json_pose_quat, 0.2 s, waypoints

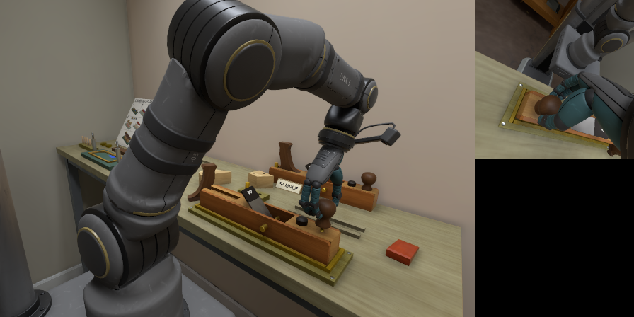R 368 -152 120, 26 -10 -96, -90 35 -27, 35, tips 13 15 104, 18 62 105, 3 62 105. Base. Camera -77 -302 335, 74 62 -27, 65 -76 3
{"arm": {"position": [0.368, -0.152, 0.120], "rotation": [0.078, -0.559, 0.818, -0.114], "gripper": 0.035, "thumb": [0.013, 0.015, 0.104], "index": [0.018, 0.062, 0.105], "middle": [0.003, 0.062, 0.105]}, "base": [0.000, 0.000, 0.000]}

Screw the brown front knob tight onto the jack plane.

{"arm": {"position": [0.368, -0.152, 0.114], "rotation": [0.079, -0.559, 0.817, -0.115], "gripper": 0.019, "thumb": [0.014, 0.028, 0.102], "index": [0.017, 0.054, 0.104], "middle": [0.004, 0.056, 0.104]}}
